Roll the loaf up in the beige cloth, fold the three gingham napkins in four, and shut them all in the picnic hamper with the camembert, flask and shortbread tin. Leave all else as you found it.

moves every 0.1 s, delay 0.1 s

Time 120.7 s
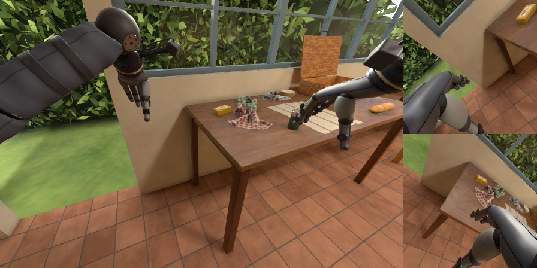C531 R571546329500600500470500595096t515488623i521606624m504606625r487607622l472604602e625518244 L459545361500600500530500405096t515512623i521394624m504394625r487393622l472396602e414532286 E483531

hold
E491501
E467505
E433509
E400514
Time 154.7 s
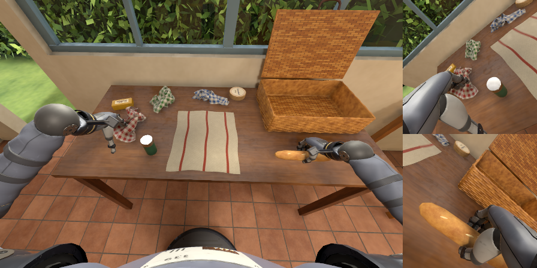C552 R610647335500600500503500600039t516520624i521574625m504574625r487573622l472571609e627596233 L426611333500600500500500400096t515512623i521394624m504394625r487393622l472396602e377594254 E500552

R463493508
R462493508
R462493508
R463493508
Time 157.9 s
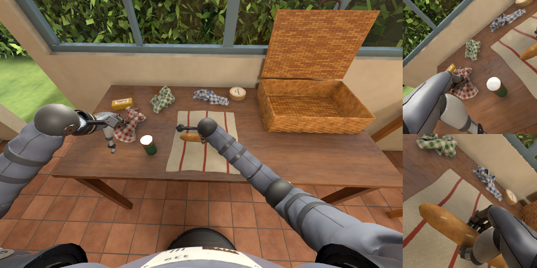C552 R503652363500600500503500600040t515519625i521573625m503574625r488573622l472571609e561619284 L426611333500600500500500400096t515512623i521394624m504394625r487393622l472396602e377594254 E500552

R500500500
R500502500
R500505499
R500508499
R499510499
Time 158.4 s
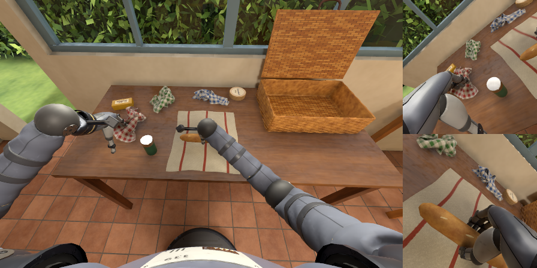C552 R503653362500600500503500600040t515519625i521573625m503574625r488573622l472571609e561619283 L426611333500600500500500400096t515512623i521394624m504394625r487393622l472396602e377594254 E500552

R499510499
R499510499500499500500
R499509500
R499506500
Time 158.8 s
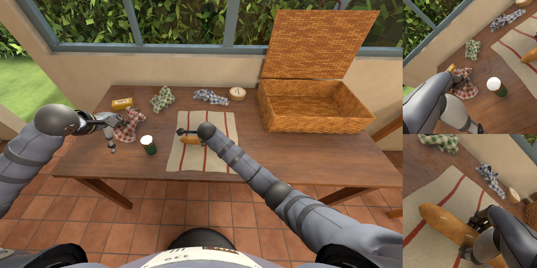C552 R503657362500600500502500600040t515519625i521573625m503574625r488573622l472571609e561620282 L426611333500600500500500400096t515512623i521394624m504394625r487393622l472396602e377594254 E500552

hold
R500500499t501510498i500495499
hold
R501500500
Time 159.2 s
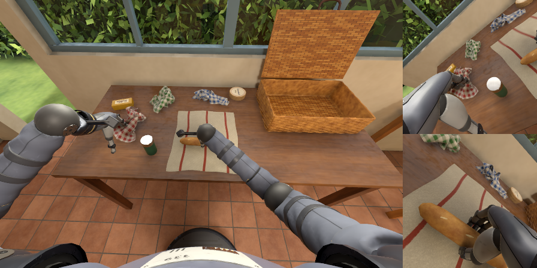C552 R503659362500600500502500600040t515519625i521573625m503574625r488573622l472571609e561620282 L426611333500600500500500400096t515512623i521394624m504394625r487393622l472396602e377594254 E500552

hold
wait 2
Rt500504500i500497500m500499500r500499500
Rt500499500i500500501m500499500r500500501
Rt500499500i500502500m500502500r500502500l500502500
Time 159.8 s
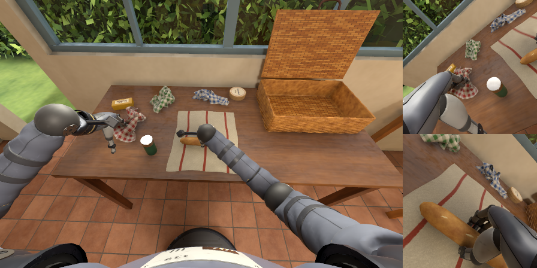C552 R503659362500600500502500600040t516519624i521574625m503574625r488573622l472571609e561620282 L426611333500600500500500400096t515512623i521394624m504394625r487393622l472396602e377594254 E500552

Rt500498500i500503500m500503500r500503500l500503500
Rt500497500i500504500m500504500r500504499l500505500
Rt500492500i500507500m500508500r500510500l500512500
Rt499486500i500513500m500513500r500514500l500518499
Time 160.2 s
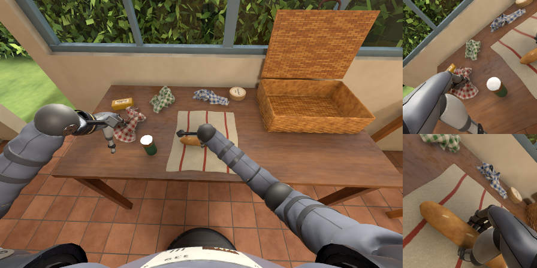C552 R503659362500600500502500600046t516516625i521577626m503577625r488576622l472574609e561620282 L426611333500600500500500400096t515512623i521394624m504394625r487393622l472396602e377594254 E500552

Rt499489500r500513500
Rm501507500
hold
hold
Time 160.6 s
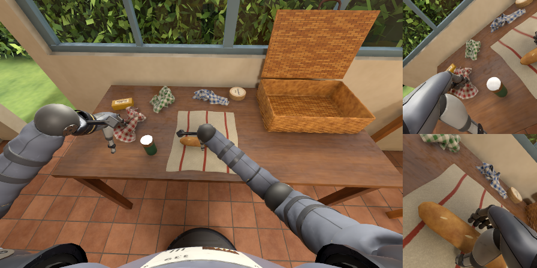C552 R503659362500600500502500600071t515504625i521590626m504589625r488591622l472592608e561620282 L426611333500600500500500400096t515512623i521394624m504394625r487393622l472396602e377594254 E500552

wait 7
R500498500
R500495500
R500488500
R501482500
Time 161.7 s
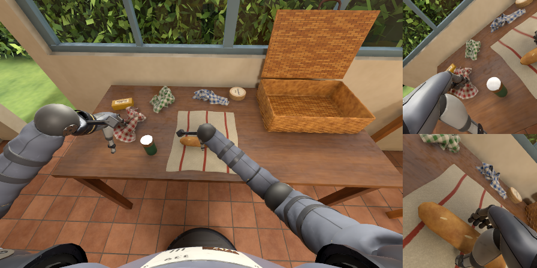C552 R503658362500600500502500600073t515503625i521590626m504590625r488591622l472592608e561620282 L426611333500600500500500400096t515512623i521394624m504394625r487393622l472396602e377594254 E500552

R502477500500501500500
R503476499
R507480495500500500500
R513485490500499500500
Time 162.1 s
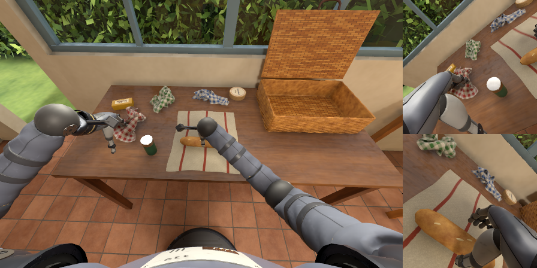C552 R503650362500600500503500600073t515503625i521590626m504590625r488591622l472592608e561619284 L426611333500600500500500400096t515512623i521394624m504394625r487393622l472396602e377594254 E500552

R521490485500497500500e524502493
R527494482500496500500
R529497481500496500500
R529497480499496500500
